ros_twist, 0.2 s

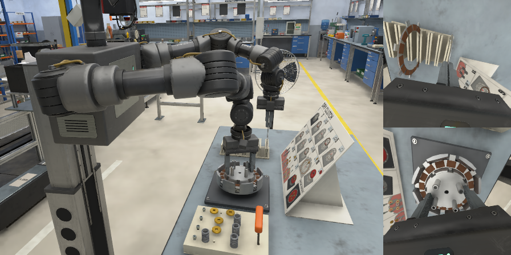R 515 -1 89, 0 0 -100, -96 -30 0, 74. L 640 320 142, 0 0 -100, 99 -10 0, 1. Base. Camera 493 -869 575, -15 92 -36, 99 15 -2

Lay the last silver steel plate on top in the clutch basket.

right_twist: {linear: {x: 0.001, y: 0.000, z: 0.015}, angular: {x: 0.00, y: 0.00, z: 0.00}}
right_gripper: {position: 0.074}
left_twist: {linear: {x: -0.001, y: -0.007, z: 0.021}, angular: {x: 0.00, y: 0.00, z: 0.00}}
left_gripper: {position: 0.000}
cmd_vel: {linear: {x: 0.000, y: 0.000}, angular: {z: 0.00}}
